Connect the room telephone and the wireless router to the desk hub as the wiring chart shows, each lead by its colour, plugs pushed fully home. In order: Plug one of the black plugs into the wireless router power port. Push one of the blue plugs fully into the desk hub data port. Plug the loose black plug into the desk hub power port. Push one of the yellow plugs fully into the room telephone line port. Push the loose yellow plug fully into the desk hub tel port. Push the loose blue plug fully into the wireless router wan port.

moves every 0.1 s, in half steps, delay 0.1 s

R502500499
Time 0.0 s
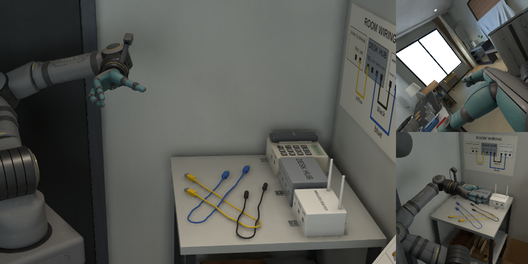C523 R460599536563513423422504437080t513490603i518589604m503590605e377618586

B502501496
B507505486
B514509472
B521513458
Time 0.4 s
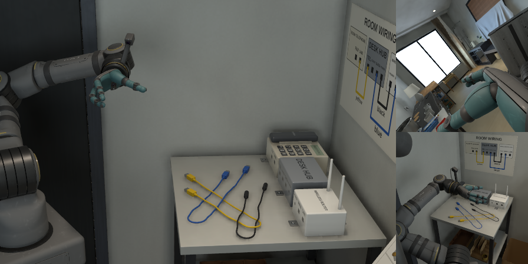C523 R461599535561513422421504439080t513490603i518589604m503590605e378618587

B527517446
B532520436
B536522428
B539523423
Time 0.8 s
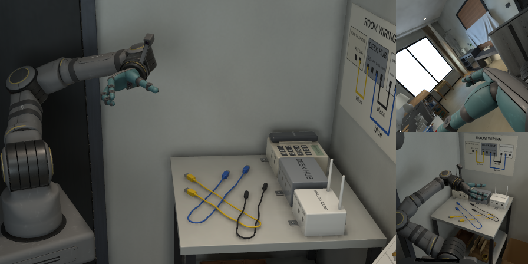C523 R467599536548513413412504452080t513490603i518589604m503590605e392618599

B540523421
B539523422
B537522426
B533520433
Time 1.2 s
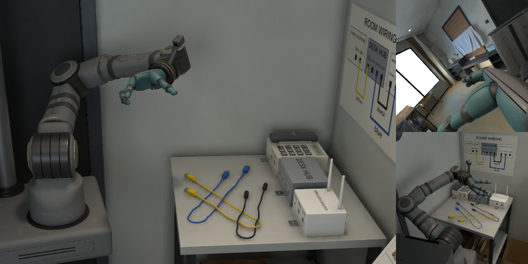C523 R477599535525513404403504476080t513490603i518589604m503590605e423618616

B528517443
B522514454
B516510468
B509506482
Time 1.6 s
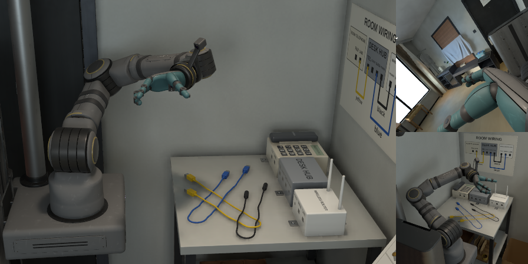C523 R482599534512513402401504488080t513490603i518589604m503590605e437618620

hold
hold
hold
hold
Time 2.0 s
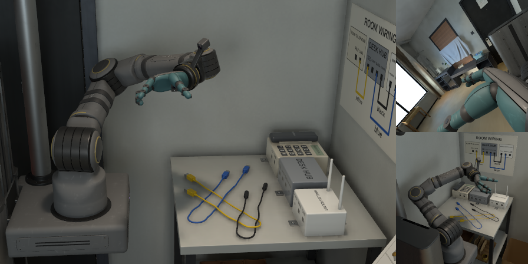C523 R483599533510513401401504490080t513490603i518589604m503590605e441618621

hold
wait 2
R507498496502496503500
R522490491506486513500
R548482482511470529500e480458484
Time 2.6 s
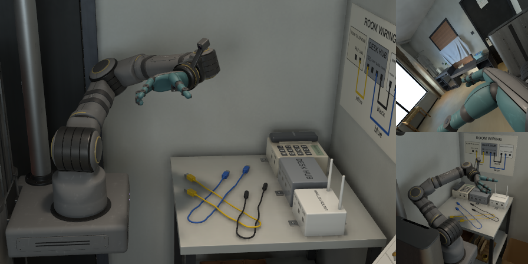C523 R483599533511513402401503489080t513490603i518589604m503590605e440617621

R575476476515454545500e469436470
R604474477517438560500e462418455
R627474483514424571500e460410440
R644480496510414576500e461406428
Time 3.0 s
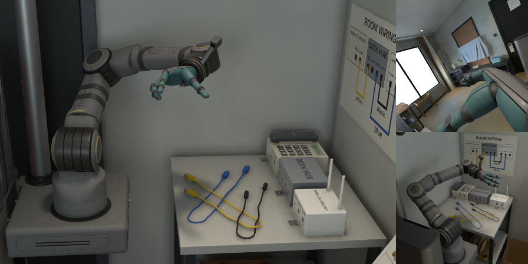C523 R498595530533529410411478461080t513490603i518589604m503590605e435604614

R652488512505408575500e464410417
R650496531500408571500e472420411
R637500544495414563500e482432412
R615502548492424550500e490448421
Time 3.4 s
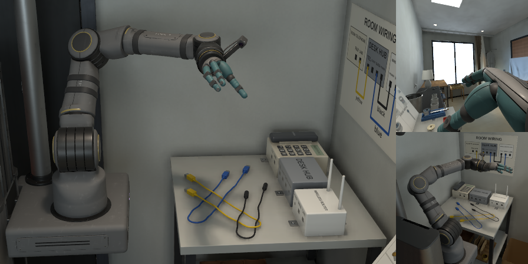C523 R524594534556552436460449423080t513490603i518589604m503590605e430589599

R586504542490440537500e495464437
R554504530493460523500
R527502516
hold
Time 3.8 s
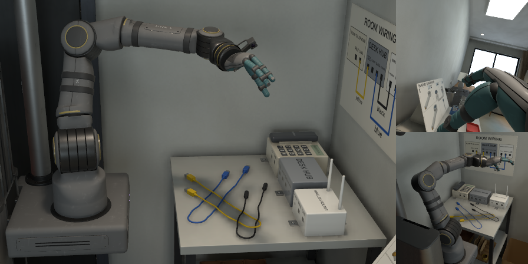C523 R538595541562563453498441419080t513490603i518589604m503590605e430585591

R504500500500498500500
hold
hold
hold
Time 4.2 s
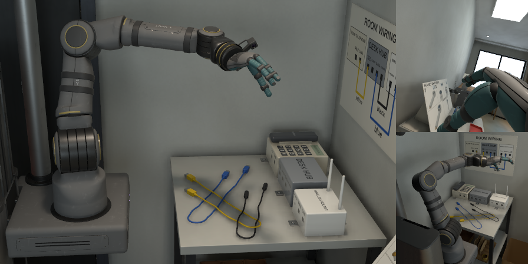C523 R539595541563563454501441419080t513490603i518589604m503590605e430584590

hold
hold
R502500496
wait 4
R503496501498498501500
R508492505497492502500
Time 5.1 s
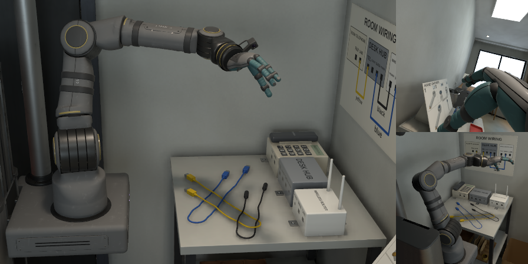C523 R539595541563563454501441419080t513490603i518589604m503590605e430584590

R515482512492482505500
R525476520486470509500e485488476
R534468531481458512500e480484465
R540468541476448515500e481482455
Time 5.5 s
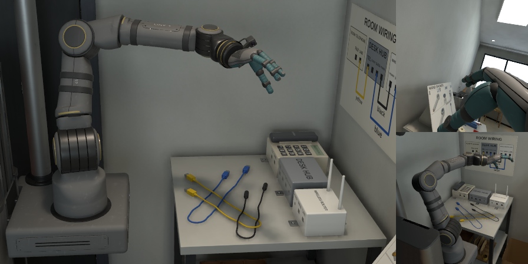C523 R542592544566563459513437424080t513490603i518589604m503590605e428583587

R546470554469438518500e483484451
R551480565460430523500e486484445
R552496578452422526500e496484441
R551516591446416527500e505486437
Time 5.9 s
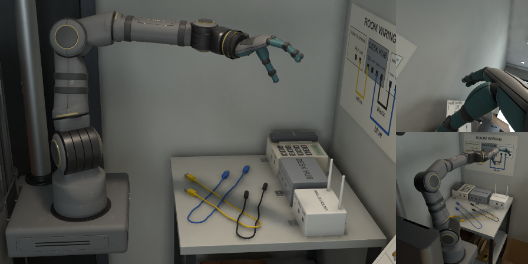C523 R551587555571565472546427449080t513490603i518589604m503590605e425580577

R548540605439410527500e516490440
R539568617434404527500e528492444
R527596628429400526500e540496451
R510618631431398525500e550498459
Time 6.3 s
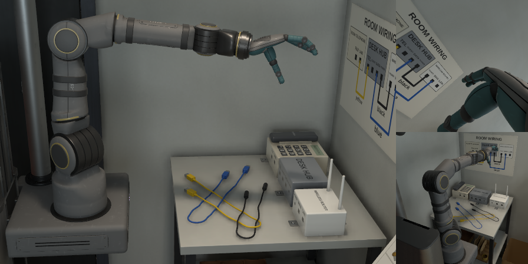C523 R558595574571569486570430511080t513490603i518589604m503590605e430578567

R495630626437400524500
R480638614445406525500
R467642601451412527500e563510495
R453642587453416527500e560512509
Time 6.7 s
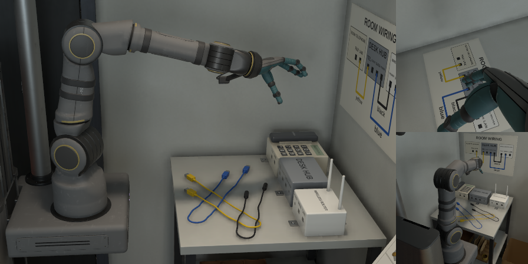C523 R558615594566575498557452567080t513490603i518589604m503590605e437578563

R441636575457420525500e553514521
R438622559460428523500e547514525
R438604544465436520500e538514526
R444586528470448517500e530512526
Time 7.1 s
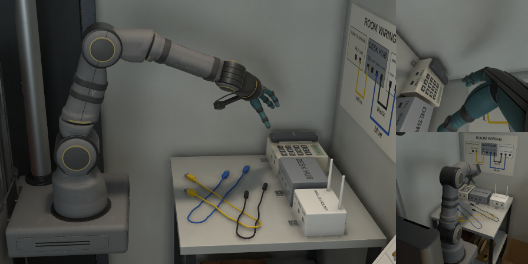C523 R547642609551586505516485597080t513490603i518589604m503590605e449581567

R452566518476458515500e521510522
R466546510483472511500e515506516
R480524506490482506500
hold
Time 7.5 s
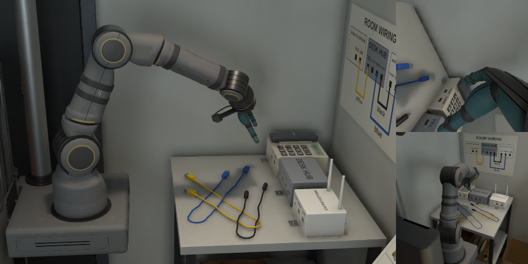C523 R539653613544590504494498600080t513490603i518589604m503590605e451582570

hold
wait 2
Rm500498500
Ri498500500m500483498
Ri496500500m500460486
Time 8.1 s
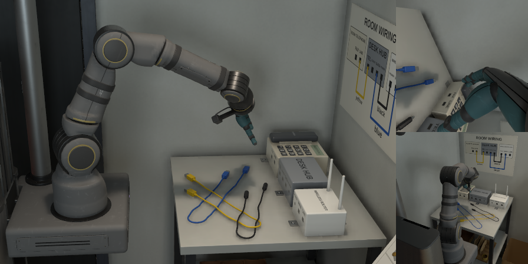C523 R538654613542591504490500600080t513490603i518589604m503589605e452583570

Ri496500500m501453466
Ri497500500m502467462
Rm501487472
Rm501497488
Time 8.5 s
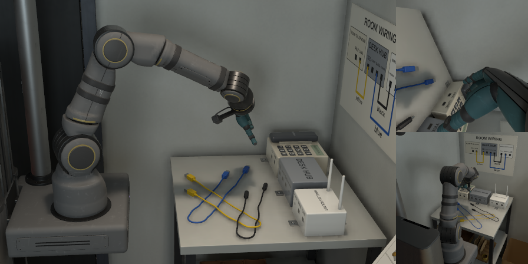C523 R538654613542591504490500600061t513490603i513589604m505538570e452583570

Rm500499496
R501500497t500501500i500499500
R503508493500494500500t500506501i500494501
R507518489499484498500t500509499i500489497
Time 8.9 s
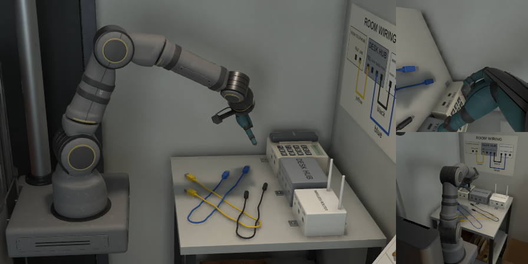C523 R538654613542591504490500599057t513492604i513586604m505536563e452583570

R511528484497474499500t500512494i500485489
R513532483496468498500t500513488i500487487
R512534481496466498500t500511488i500490490
R513534480498466497500t500511492i500490496
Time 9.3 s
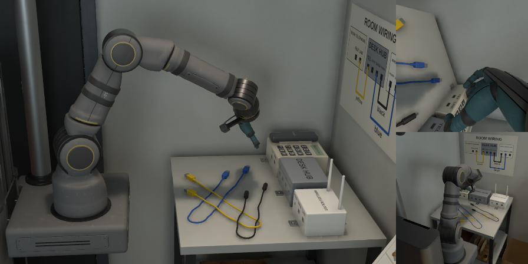C523 R540660610542590510472502596032t513508594i513568592m505536563e458586571

R513534480498466497500t501511496i501490499
R513536480498464497500t501510499i501495500
R513536480498464497500t500503499i500497500
R513536480496466498500
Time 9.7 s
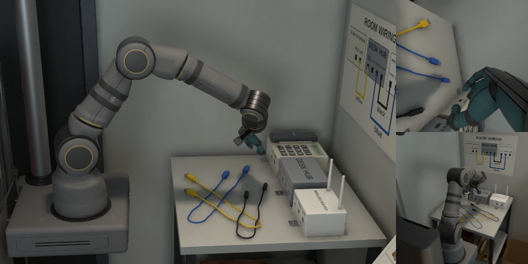C523 R542666607541589518452504588017t514518591i514560591m505536563e466590571

R513534480496466498500t500499500
R512534481496466498500t500501500i500499500
R513534480498466497500t500499500i500498500
R514534481498466497500t501507498i502491497m500500498
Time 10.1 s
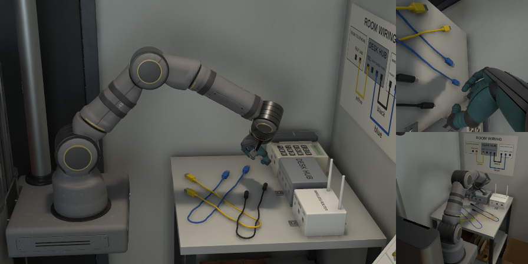C523 R544671604538589524437507577017t514518590i514559592m505536563e472595570

R514534481498466497500t501502500i500499500m501500500
R513534483498466497500i499502501
R511530484498472497500t500499501m500500501
R509522487498478497500i500502500
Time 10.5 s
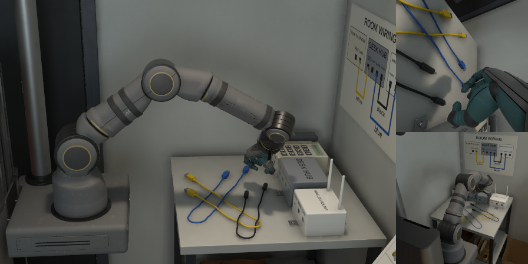C523 R546678602534589530422509562013t514521590i514557592m506536562e479602570

R505512492497488499500
R501506494
R501500497500498500500
hold
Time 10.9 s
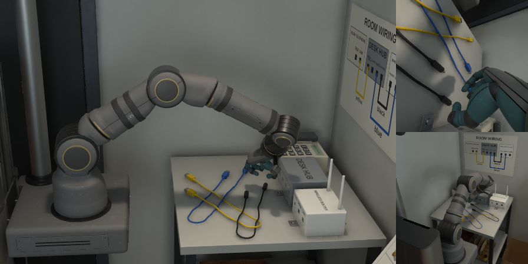C523 R547680600533589532418510556014t514520591i514558591m505536563e482606570

hold
R503514505
R509528511
R512546516
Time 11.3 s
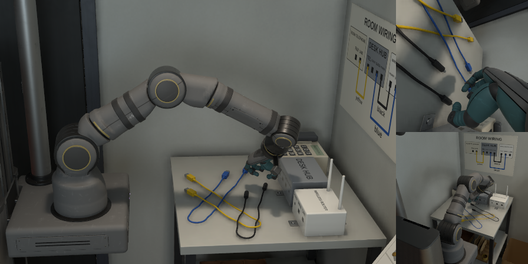C523 R547681601533589532418510556014t514520591i514558591m505536563e482606570

R512550516
R508546512
R504534507
R501518502
